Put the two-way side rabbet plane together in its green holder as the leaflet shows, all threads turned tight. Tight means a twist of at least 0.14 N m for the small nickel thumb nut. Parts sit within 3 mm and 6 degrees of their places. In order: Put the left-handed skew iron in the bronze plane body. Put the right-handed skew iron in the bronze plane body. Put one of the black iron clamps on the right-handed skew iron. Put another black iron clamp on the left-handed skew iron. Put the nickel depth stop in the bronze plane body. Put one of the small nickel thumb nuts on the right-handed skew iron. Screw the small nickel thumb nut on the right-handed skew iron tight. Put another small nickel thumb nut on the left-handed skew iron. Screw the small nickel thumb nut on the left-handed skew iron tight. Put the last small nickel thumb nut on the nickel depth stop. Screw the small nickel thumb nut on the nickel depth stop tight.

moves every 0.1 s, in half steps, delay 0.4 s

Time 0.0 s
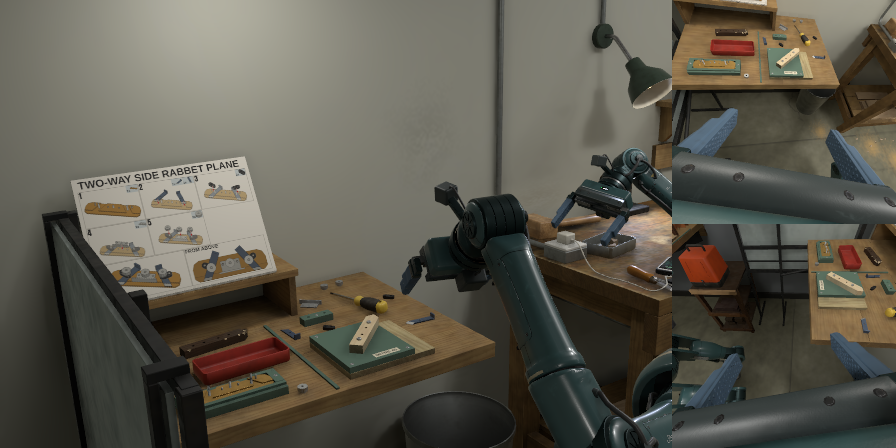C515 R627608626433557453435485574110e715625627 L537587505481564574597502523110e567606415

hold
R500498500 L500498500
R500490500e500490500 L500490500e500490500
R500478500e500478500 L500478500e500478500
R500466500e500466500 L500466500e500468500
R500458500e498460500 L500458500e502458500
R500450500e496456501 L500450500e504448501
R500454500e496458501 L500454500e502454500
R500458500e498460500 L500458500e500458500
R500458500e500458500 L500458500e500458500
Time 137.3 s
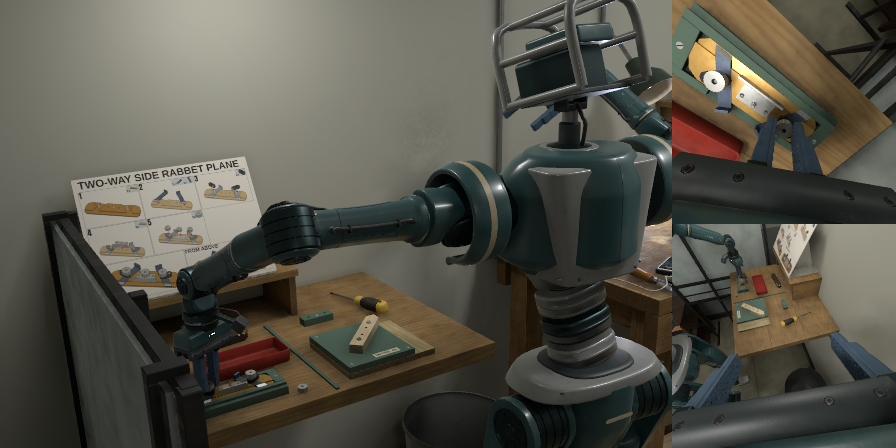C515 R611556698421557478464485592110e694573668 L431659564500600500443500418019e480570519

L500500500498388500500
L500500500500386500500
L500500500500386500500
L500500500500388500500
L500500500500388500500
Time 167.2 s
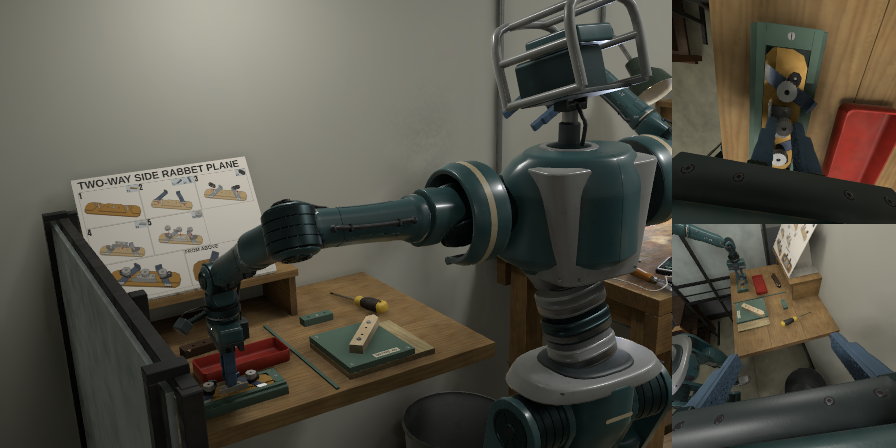C515 R611556698421557478464485592110e694573668 L440659570500600500471500596019e481569518

L502500500502610500500
L502500502502610498500
L502500502500612498500
L502500502500612498500
L502500502502612498500
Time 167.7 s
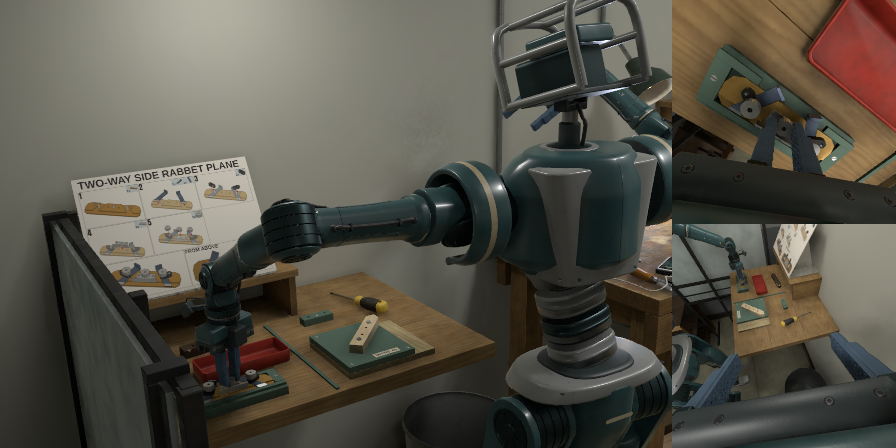C515 R611556698421557478464485592110e694573668 L440659570500600500568500574019e481568518

L502500500502612498500e501504496
L502500500502612498500
L502500502500610498500
L502500502500612498500
L502500502500612498500
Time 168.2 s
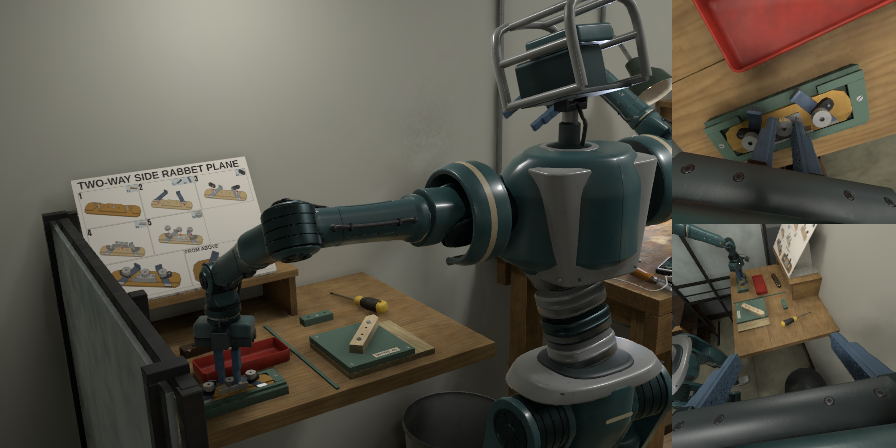C515 R611556698421557478464485592110e694573668 L440659570499600500598501481019e481568518

L502500500500612498500
L502500500500612498500
L502500500500614498500
L502500502500612498500
L502500502500604498500
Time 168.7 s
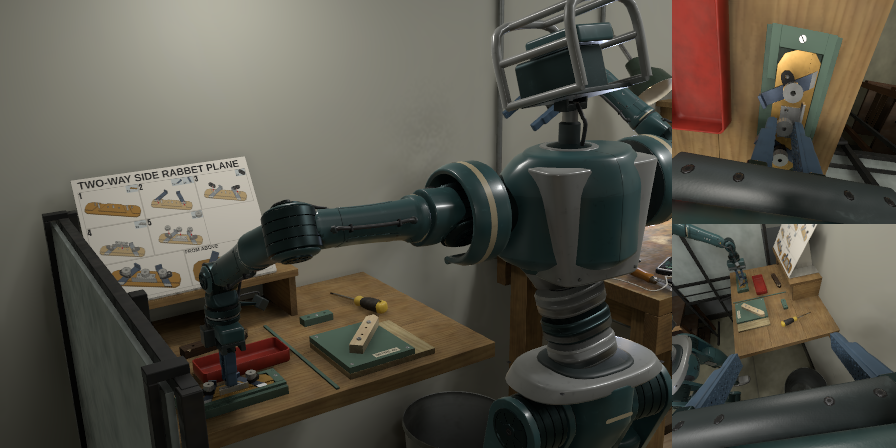C515 R611556698421557478464485592110e694573668 L440659570500600500533500406019e481569518

L502500502500566500500
L502500500500524500500
hold
hold
L502500502500452498510
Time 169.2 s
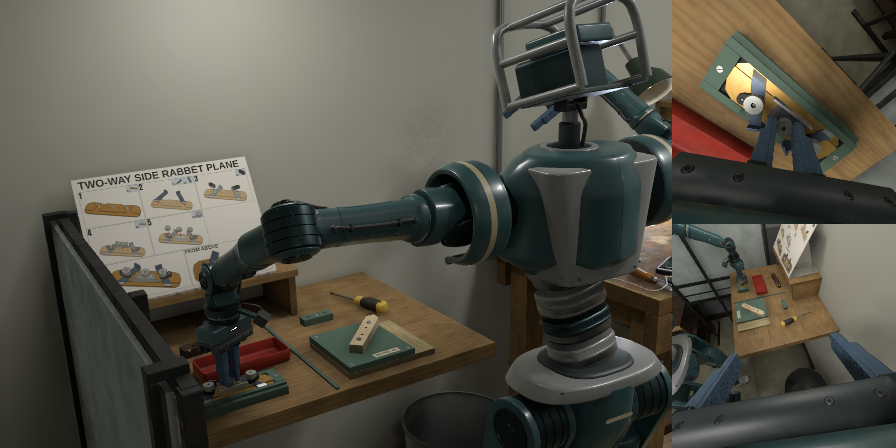C515 R611556698421557478464485592110e694573668 L440659570500600500438500422019e481569518

L502500502500406500508
L500498500500386500500
L498498498500388500500e501508494
L498500498500388500500
L498500502500388500500
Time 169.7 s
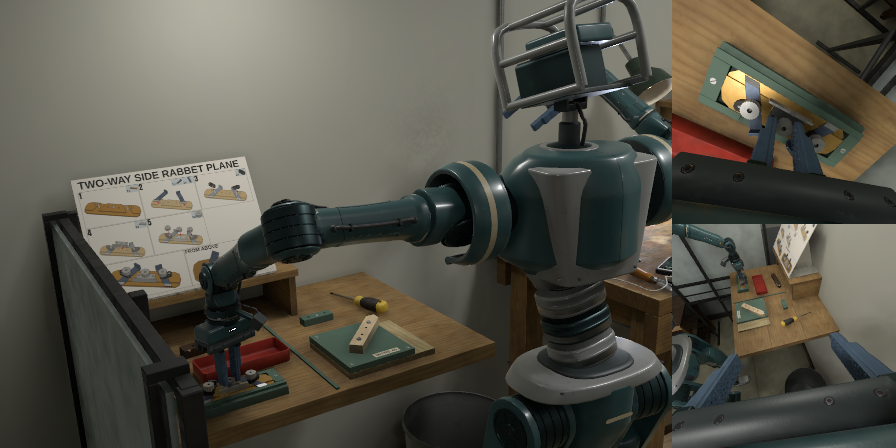C515 R611556698421557478464485592110e694573668 L440659570500600500439500421024e481569518

L500502500498386500500
L500500502498386500500
L500500500500386500500
L500500498500386500500
L500500500498388500500
